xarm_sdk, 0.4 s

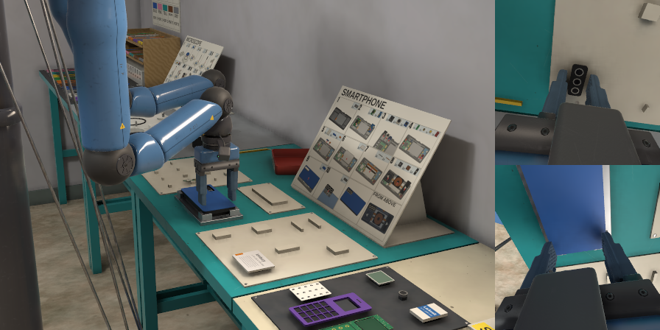R 350 -73 50, 0 0 -100, 100 0 0, 64. L 497 324 19, 0 -1 -100, -100 -1 0, 29. Base. Camera -170 -1396 585, 39 87 -31, 91 -41 0
right.set_servo_cartesian([350.2, -72.7, 49.9, -179.8, -0.1, 90.0])
right.set_gripper_position(580)
left.set_servo_cartesian([497.2, 324.0, 18.7, 179.7, -0.4, -89.7])
left.set_gripper_position(262)
base.move(0.0, 0.0, 0.0)

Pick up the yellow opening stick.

right.set_servo_cartesian([350.2, -72.5, 49.9, -179.7, -0.1, 90.0])
right.set_gripper_position(760)
left.set_servo_cartesian([497.3, 324.0, 18.6, 179.8, -0.3, -89.7])
left.set_gripper_position(244)
